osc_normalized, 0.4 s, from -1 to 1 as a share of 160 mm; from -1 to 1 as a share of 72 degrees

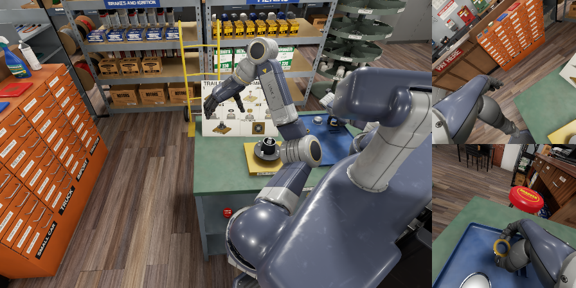R 441 -736 22, 26 -21 -94, -63 -78 0, 38, tips 15 19 124, 24 72 126, 7 73 125, -10 40 61, -21 40 55. L 484 5 375, 2 -10 -99, -56 -82 8, 96, tips 15 12 123, 21 -106 124, 4 -106 125, -13 -107 122, -28 -104 102. Base. Camera -29 370 813, 61 -39 -69, -55 -84 -2

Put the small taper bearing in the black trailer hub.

[0.003, -0.002, 0.057, 0.000, 0.000, 0.000, 0.51, 0.000, 0.000, 0.000, 0.000, 0.000, 0.000, 0.000, 0.000, 0.000, 0.001, 0.003, -0.019, -0.005, 0.001, -0.009, 0.000, 0.000, 0.000, 0.000, 0.000, 0.000, -1.00, 0.000, 0.000, 0.000, 0.000, 0.000, 0.000, 0.000, 0.000, 0.000, 0.000, 0.000, 0.000, 0.000, 0.000, 0.000, 0.000, 0.000, 0.000]
